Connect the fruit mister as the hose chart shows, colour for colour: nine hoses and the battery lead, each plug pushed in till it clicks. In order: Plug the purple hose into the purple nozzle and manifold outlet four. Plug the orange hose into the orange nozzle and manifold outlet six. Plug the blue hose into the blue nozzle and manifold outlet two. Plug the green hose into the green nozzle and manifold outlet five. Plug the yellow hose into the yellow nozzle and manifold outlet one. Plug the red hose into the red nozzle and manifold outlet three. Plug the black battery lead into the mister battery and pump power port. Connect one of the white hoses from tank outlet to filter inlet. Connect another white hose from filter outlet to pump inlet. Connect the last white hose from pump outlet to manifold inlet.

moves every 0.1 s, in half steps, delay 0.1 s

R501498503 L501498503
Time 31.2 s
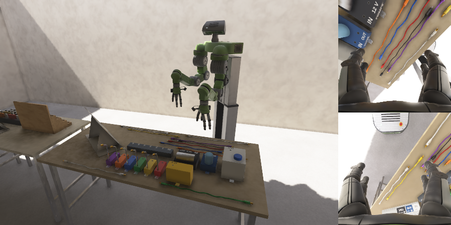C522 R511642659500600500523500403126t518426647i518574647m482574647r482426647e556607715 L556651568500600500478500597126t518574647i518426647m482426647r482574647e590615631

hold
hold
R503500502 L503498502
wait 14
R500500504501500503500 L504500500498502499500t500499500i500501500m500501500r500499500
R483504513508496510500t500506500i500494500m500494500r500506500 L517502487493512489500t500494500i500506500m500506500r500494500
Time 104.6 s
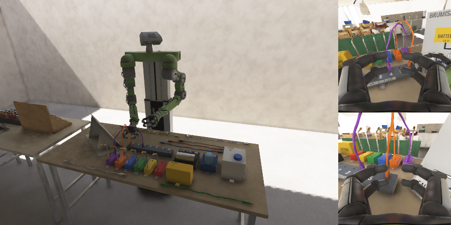C522 R414683582500511401400496500025t519479631i518521630m482521630r482479631e398649715 L448661590448511415416514553026t518521631i518479631m482479631r482521631e521637706

R488502500506490513500
L500500500
hold
hold
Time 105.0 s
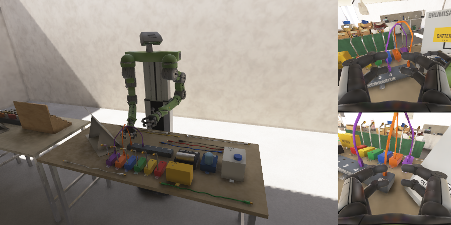C522 R412683582505514401401488494025t519479631i518521630m482521630r482479631e400650717 L447661590448511415417514553026t518521631i518479631m482479631r482521631e521636705

hold
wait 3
R496500502499500502500 L496494507499504502500
R492500502500498504500 L493488515500506500500
R491500504501498505500 L494486517498506499500
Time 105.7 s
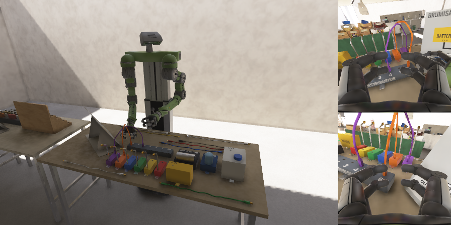C522 R412683582505514401401488494025t519479631i518521630m482521630r482479631e400650717 L447661590447511416417514554026t518521631i518479631m482479631r482521631e521636706

R491498504501500505500 L495486520499506497500
R488500504501498510500 L490476536499510502500
R484500504505496515500 L483460555499516506500
R484498504509492520500 L475448576497520512500
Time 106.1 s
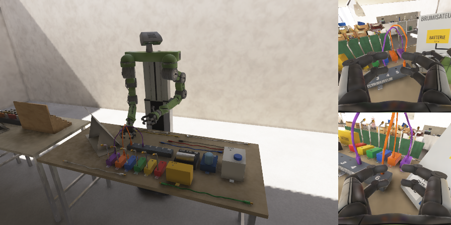C522 R409683583505516401402481492025t519479631i518521630m482521630r482479631e401652719 L445656597441510420421514560026t518521631i518479631m482479631r482521631e526634710

R486498503513488522500 L466440590496526518500
R491498504515488521500 L463438599497532517500
R490498501517488522500 L459436602498540508500
R490500501520488521500 L452446602497546493500
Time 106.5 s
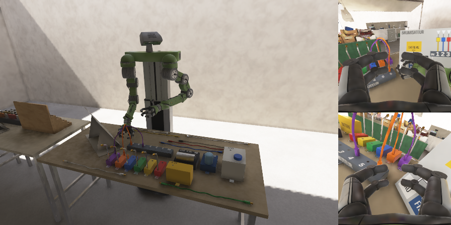C522 R407683584510526404407468482025t519479631i518521630m482521630r482479631e403649719 L439644616426502433433508574026t518521631i518479631m482479631r482521631e544631708

R489500503520488521500 L442460598495550481500
R489498503518490520500e503496490 L438496575493546473500
R489498503518490520500 L443542540494534468500
R491498499520490521500 L459576498497524463500
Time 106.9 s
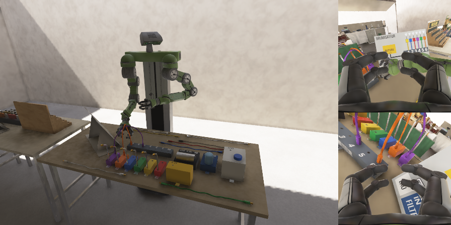C522 R405683585512540409415457470025t519479631i518521630m482521630r482479631e404647717 L428640633410512458461518590026t518521631i518479631m482479631r482521631e545631704

R491498499521490522500 L479598461497514456500
R493498500520490521500 L503598437498508450500
R492498502521490520500 L525592421501504444500
R493498500521490520500 L541582410506504440500
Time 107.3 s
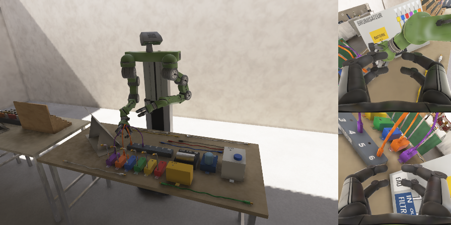C522 R403683585511554417425449457025t519479631i518521630m482521630r482479631e404646713 L425660625415539466477530593026t518521631i518479631m482479631r482521631e524641706

R493496500520490521500 L550576406511508439500
R496498500520490521500 L555568402512512437500
R496498500520490521500 L557560399514516438500
R496498500520490521500 L557550392514518438500
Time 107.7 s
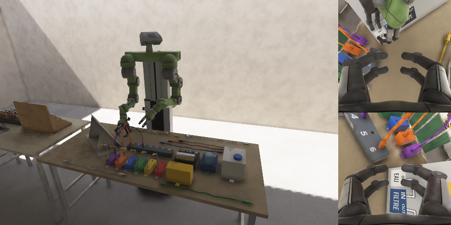C522 R402683585508565425435446446025t519479631i518521630m482521630r482479631e403645709 L435674608433569473493530595026t518521631i518479631m482479631r482521631e508647693

R493498500520492521500 L556540389514522438500
R493498500519492523500 L552528384513522440500
R495498501519492523500 L550518383511520443500
R496496502519492523500 L544506386508516449500
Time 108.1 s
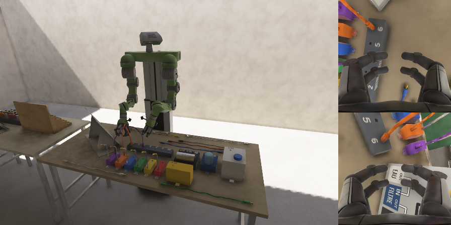C522 R400683586500577436450445434025t519479631i518521630m482521630r482479631e403643702 L449685582469595491520516597026t518521631i518479631m482479631r482521631e492646654

R495498504518492525500 L540500391506514455500
R492496505517494527500 L532494405504510463500
R492498505516496524500 L526490420500506469500
R492498505515496525500 L520490437499502478500
